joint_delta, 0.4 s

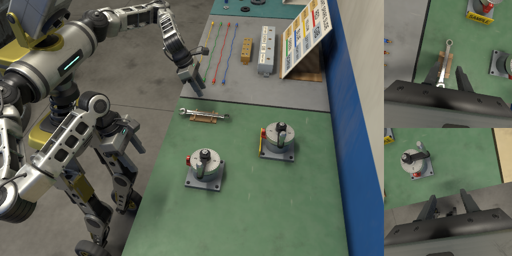R joints 69 49 -57 130 -112 101 62, 408 -169 1071, 38 6 -92, 15 -99 0, 58. L joints 64 67 -69 126 -123 81 69, 440 263 1004, 45 3 -89, 16 -99 4, 39. Torso joints 471. Base. Camera 798 -647 1780, -29 64 -71, 93 37 -4

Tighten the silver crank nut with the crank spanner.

done
